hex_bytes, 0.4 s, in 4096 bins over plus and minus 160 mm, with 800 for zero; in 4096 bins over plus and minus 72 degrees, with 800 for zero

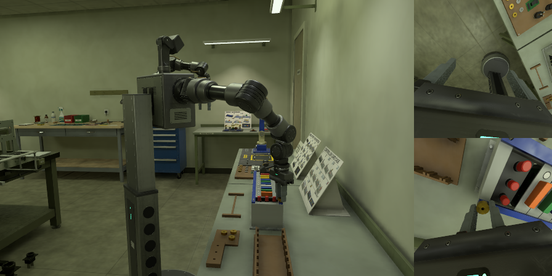R 311 465 1324, 0 100 0, -40 0 91, 26. L -20 127 2283, 0 100 0, 54 0 -84, 110. Base. Camera 605, 0 15 99, 100 2 0

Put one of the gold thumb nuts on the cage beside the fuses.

8047FC801800801D05FEF800800800800800800000800800800
